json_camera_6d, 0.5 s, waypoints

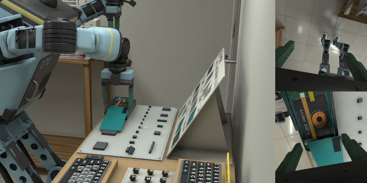R -73 39 1557, -1 95 30, 98 6 -18, 84. L -107 -265 1898, -1 96 29, -17 28 -94, 110. Base. Camera 1405, 1 -96 -29
{"right": {"position": [-0.073, 0.039, 1.557], "rotation": [0.186, -0.291, 0.938, 0.982, 0.065, -0.175], "gripper": 0.084}, "left": {"position": [-0.107, -0.265, 1.898], "rotation": [0.985, 0.064, -0.161, -0.173, 0.285, -0.943], "gripper": 0.110}, "base": [0.000, 0.000, 0.000]}

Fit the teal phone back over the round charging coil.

{"right": {"position": [-0.081, 0.060, 1.479], "rotation": [0.171, -0.461, 0.871, 0.985, 0.059, -0.162], "gripper": 0.084}, "left": {"position": [-0.107, -0.266, 1.898], "rotation": [0.985, 0.064, -0.161, -0.173, 0.285, -0.943], "gripper": 0.110}, "base": [0.000, 0.000, 0.000]}
